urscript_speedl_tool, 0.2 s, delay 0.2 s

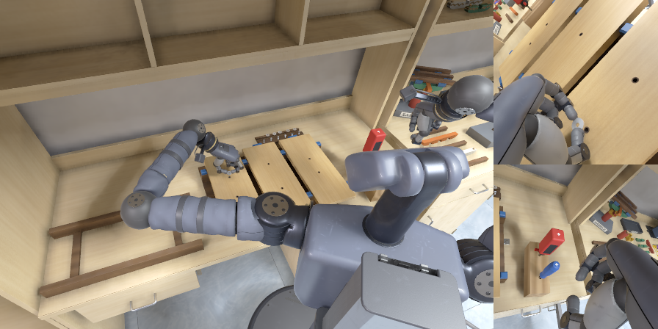R 445 489 572, 0 100 0, 28 0 96, 10, tips 18 29 106, 18 65 108, 6 43 74, -10 40 66, -22 39 59. L -60 769 689, 0 100 0, -100 0 -8, 5, tips 18 -33 106, 18 -60 108, 6 -45 64, -10 -42 58, -21 -41 52. Base. Camera 1624, 0 72 69, 100 -1 0

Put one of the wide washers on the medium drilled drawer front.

speedl(in_tool([0.000, 0.000, 0.000, 0.00, 0.00, 0.00]), a=5) # right
rq_move(228) # right
set_thumb([0.000, 0.000, 0.000]) # right
set_index([0.000, 0.000, 0.000]) # right
set_middle([0.000, 0.000, 0.000]) # right
set_ring([0.000, 0.000, 0.000]) # right
set_little([0.000, 0.000, 0.000]) # right
speedl(in_tool([-0.005, -0.004, 0.031, 0.00, 0.00, 0.00]), a=5) # left
rq_move(255) # left
set_thumb([0.000, 0.000, 0.000]) # left
set_index([0.000, 0.000, 0.000]) # left
set_middle([0.000, 0.000, 0.000]) # left
set_ring([0.000, 0.000, 0.000]) # left
set_little([0.000, 0.000, 0.000]) # left
set_base([0.000, 0.000, 0.00])
